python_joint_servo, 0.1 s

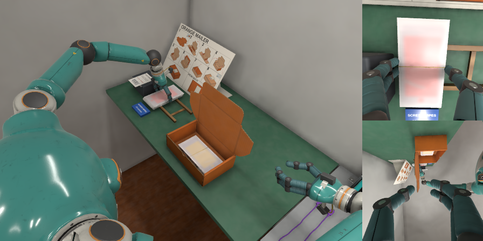R joints 75 61 -27 44 -46 101 6, 587 -297 240, -1 94 -34, -100 -1 0, 32, tips 0 -25 146, 12 24 147, -12 24 147. L joints 94 72 -90 69 -81 59 -73, 625 414 37, 22 0 -98, -1 -100 0, 92, tips 0 54 147, 12 -56 148, -12 -55 148. Torso joints 436. Base. Camera 84 -443 840, 43 57 -70, 81 -59 2
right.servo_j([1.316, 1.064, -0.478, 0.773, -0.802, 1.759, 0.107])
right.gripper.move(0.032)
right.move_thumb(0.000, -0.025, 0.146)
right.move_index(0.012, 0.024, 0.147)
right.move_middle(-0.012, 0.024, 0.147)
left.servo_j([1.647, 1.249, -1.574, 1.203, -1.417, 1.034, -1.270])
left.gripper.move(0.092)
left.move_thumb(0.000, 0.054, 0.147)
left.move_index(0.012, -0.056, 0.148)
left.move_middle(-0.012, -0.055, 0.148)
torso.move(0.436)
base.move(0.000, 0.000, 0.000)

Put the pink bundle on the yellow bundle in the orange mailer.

right.servo_j([1.318, 1.063, -0.479, 0.771, -0.802, 1.760, 0.107])
right.move_index(0.012, 0.023, 0.147)
left.servo_j([1.632, 1.239, -1.574, 1.195, -1.418, 1.018, -1.272])
left.gripper.move(0.107)
left.move_thumb(0.000, 0.062, 0.146)
left.move_index(0.012, -0.062, 0.147)
left.move_middle(-0.012, -0.061, 0.146)
